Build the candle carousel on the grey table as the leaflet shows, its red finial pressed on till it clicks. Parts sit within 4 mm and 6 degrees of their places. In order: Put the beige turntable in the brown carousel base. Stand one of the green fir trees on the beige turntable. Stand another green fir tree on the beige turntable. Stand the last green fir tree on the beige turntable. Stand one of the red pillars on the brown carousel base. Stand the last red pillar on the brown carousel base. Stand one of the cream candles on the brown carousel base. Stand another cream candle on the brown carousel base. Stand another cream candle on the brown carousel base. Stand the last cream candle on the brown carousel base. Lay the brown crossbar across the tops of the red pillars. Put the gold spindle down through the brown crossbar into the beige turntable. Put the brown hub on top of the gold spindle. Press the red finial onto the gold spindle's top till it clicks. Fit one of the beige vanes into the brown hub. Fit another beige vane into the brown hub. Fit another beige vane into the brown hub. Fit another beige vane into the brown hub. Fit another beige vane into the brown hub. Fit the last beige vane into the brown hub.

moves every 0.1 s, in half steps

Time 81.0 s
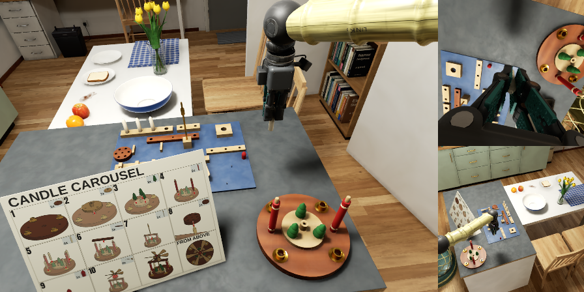C544 R535611397500600501504501400008e601523304

R564502414
R561506411498502499500
R557508412
R553512409498502499500
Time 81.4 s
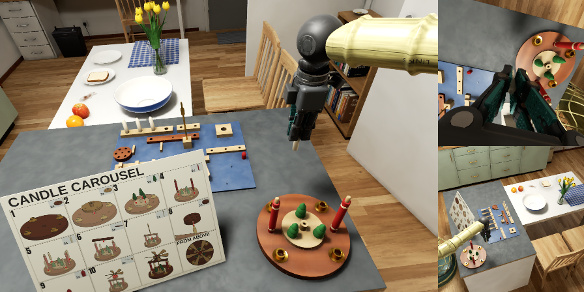C544 R548612378499600502503502400008e617531284

R549516408
R548518405499502498500
R544522404497502497500
R539524409496502499500
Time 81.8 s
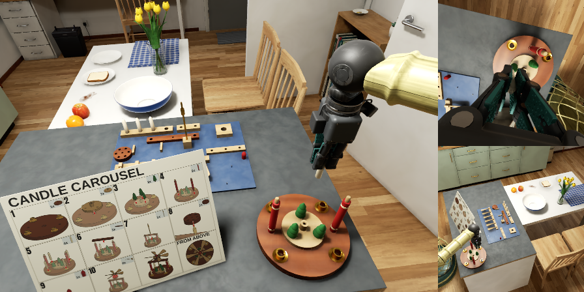C544 R558616357500600502501502400008e629548263

R536528412498502499500
R531536413
R529544413e511634412
R526556418498502499500e503614410
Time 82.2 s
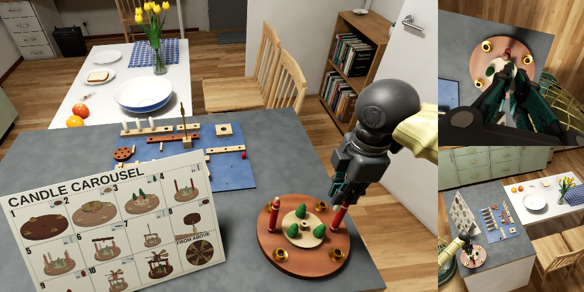C544 R565625339500600502500502400008e634577242

R521568427e493602417
R514576446e490576435
R507578473
R501570488
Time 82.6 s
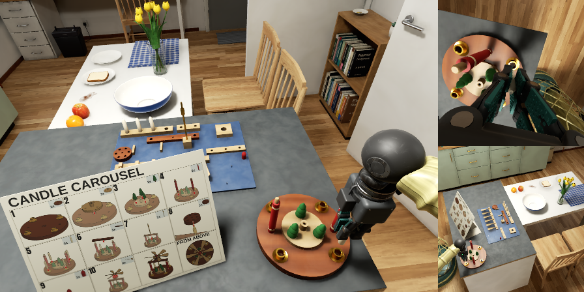C544 R568642329500600501500501400008e633594228

R499548498
R500526500
hold
R499500498
